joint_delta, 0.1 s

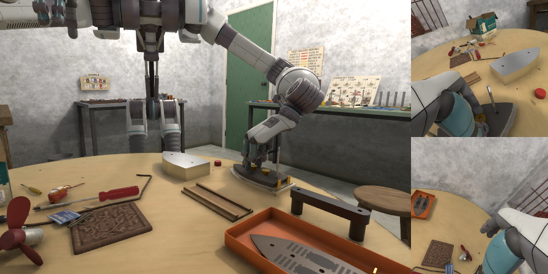R joints 82 58 -52 131 -126 93 -119, 612 -211 423, 0 0 -100, 100 0 0, 119, tips 21 -14 152, 30 130 154, 6 130 155. L joints 48 53 -45 91 95 -68 -52, 580 275 53, -24 -7 -97, -29 96 0, 7, tips 22 -39 153, 24 -77 155, 9 -56 79. Torso joints 502. Base. Camera 1236 -54 291, -95 25 -21, 25 97 0

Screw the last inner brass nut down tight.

R500500500500501499500500i500500500m500500500 L584436446417506308281493t500492498i502511497m500500500 B500500500
